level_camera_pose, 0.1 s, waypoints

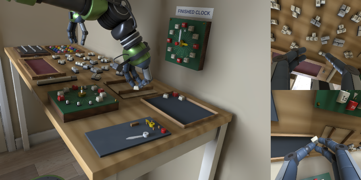R 26 233 653, 12 90 42, -78 -18 61, 1, tips 0 -10 145, 12 14 148, -12 3 144. L -267 174 1046, 1 100 0, 77 -1 -64, 50, tips 0 34 145, 12 -34 146, -12 -33 147. Base. Camera 1129, 2 37 93, 100 -6 0
R506558413512590542422482561001t500500500i500500500m500500500 L433544512501600500577499436050t500500500i500500500m500500500 B500500500

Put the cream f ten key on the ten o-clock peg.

R470558421484590541402481504000t500506498i500490496 L433544512501600499577499437051
